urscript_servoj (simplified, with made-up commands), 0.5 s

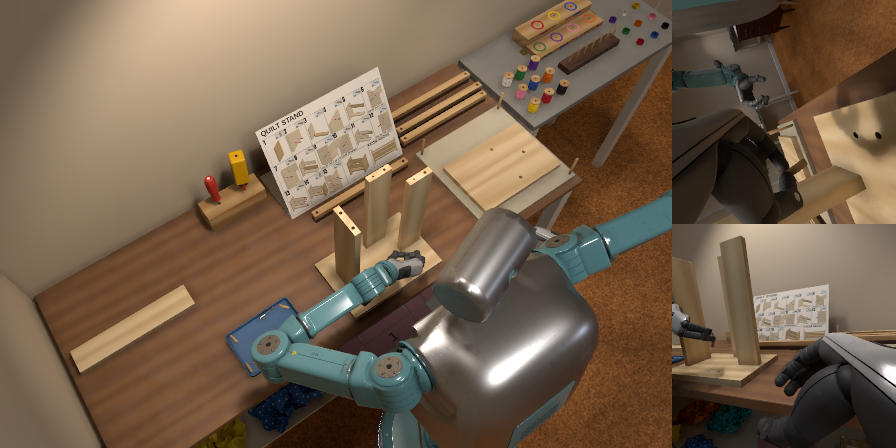R joints 52 111 -121 124 -140 -52 -128, 218 -316 888, 19 81 -56, 95 0 32, 38, tips 15 20 124, 21 73 125, 4 73 126. L joints 71 37 -87 129 -136 30 130, 387 -59 928, 68 -54 -51, 64 77 3, 0, tips 18 -37 106, 19 -54 108, 7 -45 63. Torso joints 265. Base. Camera -157 521 2397, 43 -28 -86, -57 -82 -2
right: servoj([0.9141, 1.9386, -2.1034, 2.1716, -2.4434, -0.9136, -2.2427])
right: rq_move(154)
right: set_thumb([0.015, 0.020, 0.124])
right: set_index([0.021, 0.073, 0.125])
right: set_middle([0.004, 0.073, 0.126])
left: servoj([1.2424, 0.6476, -1.5260, 2.2525, -2.3821, 0.5186, 2.2696])
left: rq_move(255)
left: set_thumb([0.018, -0.037, 0.106])
left: set_index([0.019, -0.054, 0.108])
left: set_middle([0.007, -0.045, 0.063])
set_torso([0.265])
set_base([0.000, 0.000, 0.0000])

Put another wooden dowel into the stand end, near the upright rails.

right: set_middle([0.004, 0.072, 0.126])
left: servoj([1.1265, 0.6143, -1.6082, 2.1152, -2.4911, 0.3909, 2.1768])
left: set_thumb([0.018, -0.042, 0.104])
left: set_index([0.020, -0.049, 0.105])
set_base([0.000, 0.000, -0.0001])
